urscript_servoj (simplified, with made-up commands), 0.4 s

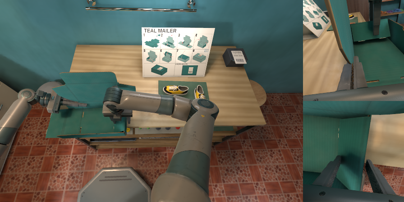R joints 57 32 -83 116 60 -92 83, 467 -106 52, -1 1 -100, -2 -100 -1, 65. L joints 21 27 -24 81 101 -75 98, 570 104 56, 1 -94 -35, -100 -1 1, 2. Torso joints 764. Base. Camera 190 -222 830, 45 -5 -89, -3 -100 4
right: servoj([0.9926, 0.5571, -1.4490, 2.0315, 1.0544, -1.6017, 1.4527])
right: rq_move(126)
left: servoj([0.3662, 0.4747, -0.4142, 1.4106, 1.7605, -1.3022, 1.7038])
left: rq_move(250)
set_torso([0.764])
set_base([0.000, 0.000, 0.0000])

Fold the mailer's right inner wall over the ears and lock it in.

right: servoj([0.9671, 0.5860, -1.4704, 2.0058, 1.0155, -1.5615, 1.3878])
right: rq_move(189)
left: servoj([0.3705, 0.4728, -0.4147, 1.3994, 1.7665, -1.3133, 1.6898])
left: rq_move(253)
set_base([0.000, 0.000, 0.0004])
